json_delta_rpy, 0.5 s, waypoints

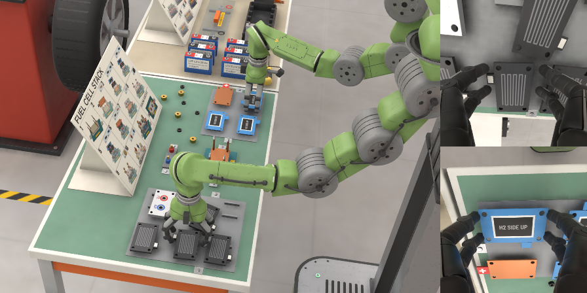R 470 -347 21, 0 0 -100, 1 100 0, 92, tips 18 -54 147, 18 54 147, -18 54 147, -18 -54 147. L 578 285 23, 0 0 -100, -100 -5 0, 69, tips 19 43 147, 18 -42 146, -18 -42 146, -18 43 147. Base. Camera 401 1306 1296, 8 -73 -67, -99 -15 5

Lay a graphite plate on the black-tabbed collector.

{"right": {"position": {"x": 0.0, "y": 0.1, "z": 0.0}, "grip": 0.61, "thumb": {"thumb_x": 0.0, "thumb_y": 4.8, "thumb_z": 0.6}, "index": {"index_x": 0.0, "index_y": -7.5, "index_z": 0.6}, "middle": {"middle_x": 0.0, "middle_y": -7.9, "middle_z": 0.7}, "ring": {"ring_x": 0.0, "ring_y": 8.4, "ring_z": 0.8}}, "left": {"position": {"x": -0.3, "y": -0.1, "z": -5.6}, "rotation": {"roll": 0.0, "pitch": -0.2, "yaw": 0.0}, "grip": 0.50, "thumb": {"thumb_x": 0.0, "thumb_y": -4.0, "thumb_z": 0.0}, "index": {"index_x": 0.0, "index_y": 4.0, "index_z": 0.0}, "middle": {"middle_x": 0.0, "middle_y": 4.0, "middle_z": 0.0}, "ring": {"ring_x": 0.0, "ring_y": -4.0, "ring_z": 0.0}}, "base": {"forward": 0.1, "left": 0.1, "turn_left": 0.0}}
